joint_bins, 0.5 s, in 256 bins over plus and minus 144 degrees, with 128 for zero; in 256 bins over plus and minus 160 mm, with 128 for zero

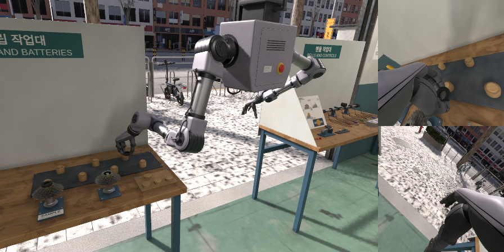R joints -44 74 109 23 -23 53, 371 -510 202, 0 0 -100, 100 0 0, 96, tips 15 -12 123, 26 105 124, 5 106 125, -16 106 122, -40 102 103. L joints -10 20 103 -3 -61 38, 424 420 137, 0 0 -100, -88 -48 0, 33, tips 15 -23 124, 23 -71 125, 5 -71 125, -12 -43 56, -28 -40 51. Torso joints 658. Base. Camera -620 846 666, 74 -59 -33, -62 -79 3

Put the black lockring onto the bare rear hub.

128 128 128 128 128 128 255 128 128 128 128 128 128 128 128 128 128 128 128 128 128 128 121 139 127 128 126 152 50 128 128 128 128 128 128 128 128 128 128 128 128 128 128 128 128 128 128 128
